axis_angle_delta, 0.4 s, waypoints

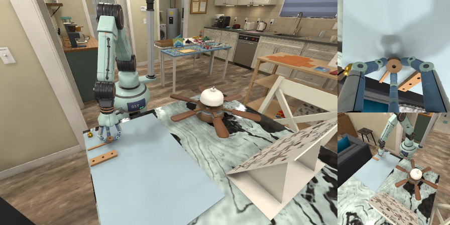R 407 -274 36, 4 -16 -99, 100 -3 5, 34, tips 0 -25 146, 23 13 146, -21 12 146. Base. Camera 1037 -311 574, -70 43 -57, 53 85 0

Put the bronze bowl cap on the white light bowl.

position: 0.2 -1.1 -0.1; rotation: 0.24 0.16 0.96 24.8; gripper: 1.9; thumb: 0.0 0.7 -0.2; index: -0.9 -0.4 -0.3; middle: 0.9 -0.6 -0.4
base: 0.0 0.0 0.0
